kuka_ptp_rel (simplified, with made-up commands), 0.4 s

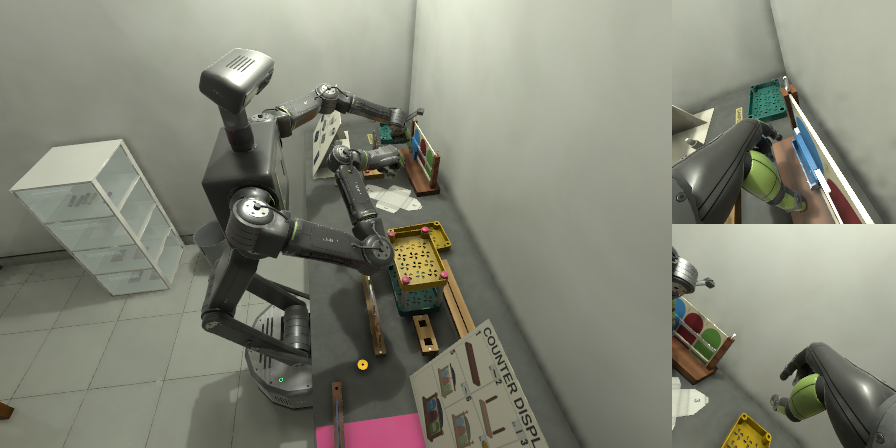R joints 61 6 -69 121 0 -99 62, 457 91 286, 52 14 -84, 81 23 54, 13, tips 15 27 125, 15 67 126, 7 43 74, -10 40 66, -21 39 59. L joints 88 50 -114 61 59 -62 127, 613 533 99, 37 -4 -93, 3 -100 5, 63, tips 15 6 124, 15 -100 125, 6 -45 70, -10 -41 61, -22 -41 55. Torso joints 448. Base. Camera 235 -791 925, 0 72 -69, 99 -9 -8

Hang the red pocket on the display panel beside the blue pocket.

R: PTP_REL {A1 -0.23, A2 0.14, A3 -0.24, A4 -0.03, A5 -0.25, A6 0.25, A7 0.15}
R: GRIP(12.1)
L: PTP_REL {A1 9.29, A2 11.14, A3 -1.00, A4 20.60, A5 -4.45, A6 -9.92, A7 3.83}
L: SET_middle({middle_x 0.0, middle_y 1.0, middle_z 2.8})
L: SET_ring({ring_x 0.0, ring_y 0.1, ring_z 1.3})
L: SET_little({little_x 0.8, little_y 1.9, little_z 2.6})
SET_torso({t1 2.2})
